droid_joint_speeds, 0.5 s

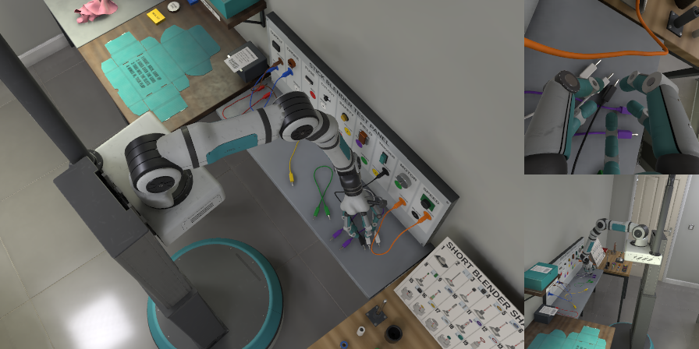R joints 21 85 76 112 -40 78, 501 -334 63, -20 -57 -80, -81 55 -19, 44, tips 0 -30 147, 29 -9 147, 18 24 146, -18 25 147, -29 -9 147. Torso joints 956. Base. Camera -69 -649 1692, 25 38 -89, 75 -66 -7

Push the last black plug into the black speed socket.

[0.08, 0.06, -0.02, -0.07, 0.13, -0.02, 0.72, 0.000, 0.000, 0.000, 0.000, 0.000, 0.000, 0.000, 0.000, 0.000, 0.000, 0.000, 0.000, 0.000, 0.000, 0.000, 0.000, 0.000, 0.000, 0.000]
